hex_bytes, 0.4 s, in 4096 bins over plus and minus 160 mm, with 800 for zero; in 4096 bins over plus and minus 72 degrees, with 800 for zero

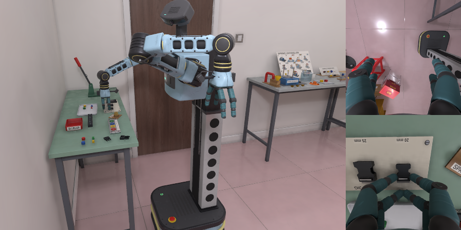R -455 568 1632, 0 100 0, 29 0 -96, 23, tips 19 -19 130, 19 20 131, -19 6 126, -19 -7 127. L 166 294 845, 0 100 0, -29 0 96, 112, tips 19 66 131, 19 -66 131, -19 -66 131, -19 66 131. Base. Camera 590, 0 36 93, 100 0 0

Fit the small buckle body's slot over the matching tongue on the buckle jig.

8008008008008008009DE80074180F8008C98148008E2830800717830800800800800800800000800800800800800800800800800800800800800800800
